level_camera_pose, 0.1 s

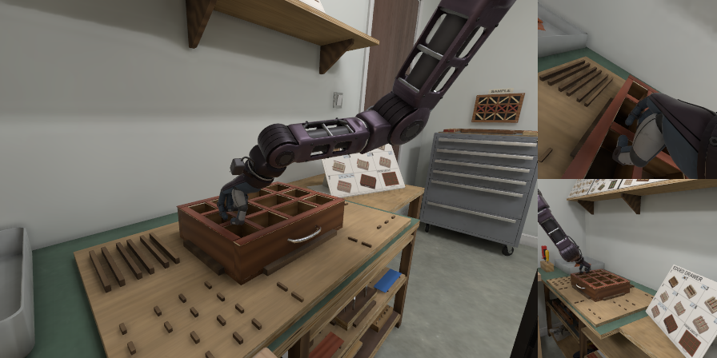R -85 220 486, -17 98 -14, -65 -1 76, 11, tips 15 21 90, 15 52 92, 5 38 54, -9 35 47, -18 35 43. Base. Camera 322, 0 25 97, 100 0 0
R479555371483598486435499576011t500500500i500500500m500500500r500500500l500500500 B500500500

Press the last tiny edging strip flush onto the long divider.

R481554369483598486435499576014i499505500m500500504r500498506l500498505
